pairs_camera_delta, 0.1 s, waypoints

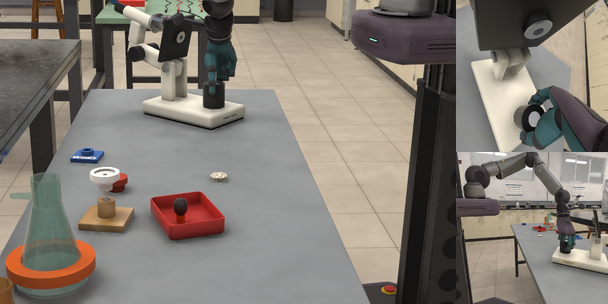R -37 -159 1829, -3 100 3, 8 -3 100, 52, tips 15 13 124, 24 79 125, 6 80 125, -10 42 56, -22 42 51. Camera 529, 1 -95 -33

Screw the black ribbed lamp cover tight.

position x=+0 y=+0 z=+0 rotation rx=-0.7 ry=-0.3 rz=-0.1 grip=-14 thumb thumb_x=+0 thumb_y=+3 thumb_z=+0 index index_x=+0 index_y=-1 index_z=+0 middle middle_x=+0 middle_y=-1 middle_z=+0 ring ring_x=+0 ring_y=+0 ring_z=+0 little little_x=+0 little_y=+0 little_z=+0
